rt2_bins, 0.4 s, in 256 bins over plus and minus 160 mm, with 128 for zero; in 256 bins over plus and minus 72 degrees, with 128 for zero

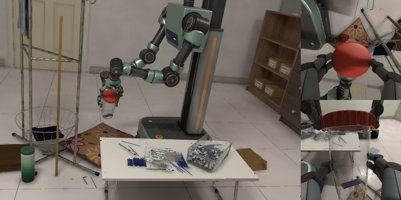R 482 49 132, 0 90 -44, 100 0 0, 74, tips 0 -47 145, 12 44 146, -12 44 146. L 481 92 208, -1 -44 -90, 99 10 -6, 85, tips 0 53 145, 12 -48 147, -12 -48 146. Camera 763 1795 862, -28 -89 -35, -96 25 13

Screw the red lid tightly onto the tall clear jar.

0 128 128 128 128 128 128 135 128 128 128 128 128 128 128 128 128 128 128 128 128 128 127 80 128 148 129 128 112 129 128 113 129
